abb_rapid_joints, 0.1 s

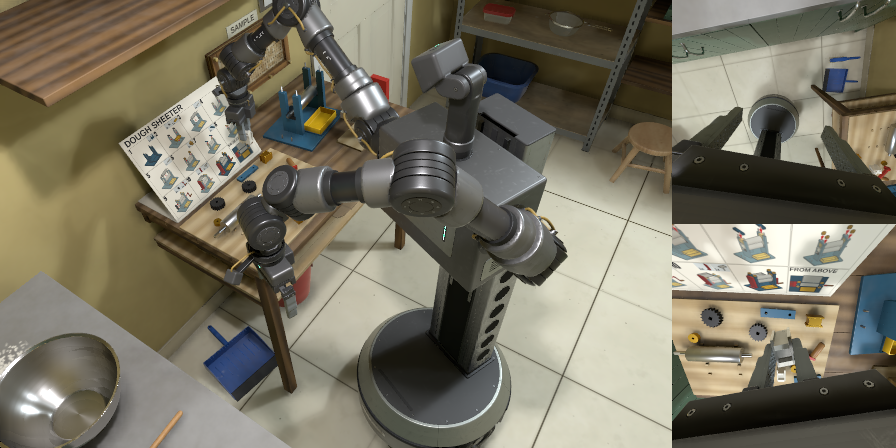R joints -5 130 -46 100 -33 32 -26, 272 -707 178, 1 0 -100, -79 -61 0, 24. L joints 142 -9 -136 83 -38 57 -172, 528 7 329, 0 0 -100, 0 -100 0, 110. Torso joints 689. Base. Camera 741 631 1213, -34 -59 -73, -83 55 -5
T_ROB_R: MoveAbsJ [-5.0,130.4,-46.0,99.8,-32.8,32.1,-26.2], vmax, fine, tool0;
T_ROB_R: g_MoveTo 23.8;
T_ROB_L: MoveAbsJ [142.2,-8.8,-136.0,83.4,-38.1,56.8,-172.3], vmax, fine, tool0;
T_ROB_L: g_MoveTo 110.0;
Set_torso [689.1];
Set_base [0.0,0.0,0.0];

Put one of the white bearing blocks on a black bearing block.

T_ROB_R: MoveAbsJ [1.9,132.3,-56.9,97.9,-32.3,35.5,-31.8], vmax, fine, tool0;
T_ROB_R: g_MoveTo 0.9;
T_ROB_L: MoveAbsJ [142.2,-8.8,-135.9,83.5,-38.1,56.7,-172.3], vmax, fine, tool0;
